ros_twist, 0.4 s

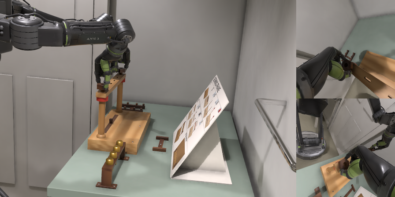R 528 -43 239, 0 0 -100, -65 76 0, 20, tips 15 22 124, 16 72 125, 6 44 71, -10 40 63, -21 39 57. L 521 286 236, -1 -1 -100, -50 -87 1, 20, tips 16 -22 124, 16 -72 125, 6 -43 70, -10 -40 62, -21 -39 56. Base. Camera 867 -1336 547, -13 96 -25, 99 15 7

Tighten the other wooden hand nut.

right_twist: {linear: {x: 0.002, y: -0.001, z: 0.000}, angular: {x: -0.01, y: 0.00, z: -0.95}}
right_gripper: {position: 0.005}
right_thumb: {thumb_x: 0.000, thumb_y: 0.002, thumb_z: -0.002}
right_index: {index_x: 0.000, index_y: -0.002, index_z: -0.002}
right_middle: {middle_x: 0.000, middle_y: 0.000, middle_z: -0.010}
right_ring: {ring_x: 0.000, ring_y: 0.000, ring_z: -0.007}
right_little: {little_x: -0.001, little_y: 0.000, little_z: -0.004}
left_twist: {linear: {x: 0.002, y: 0.000, z: 0.001}, angular: {x: -0.01, y: -0.02, z: -0.92}}
left_gripper: {position: 0.005}
left_thumb: {thumb_x: 0.000, thumb_y: 0.000, thumb_z: 0.000}
left_index: {index_x: 0.001, index_y: 0.004, index_z: -0.001}
left_middle: {middle_x: 0.000, middle_y: 0.000, middle_z: -0.007}
left_ring: {ring_x: 0.000, ring_y: 0.000, ring_z: -0.007}
left_little: {little_x: -0.001, little_y: 0.000, little_z: -0.004}
cmd_vel: {linear: {x: 0.000, y: 0.000}, angular: {z: 0.000}}
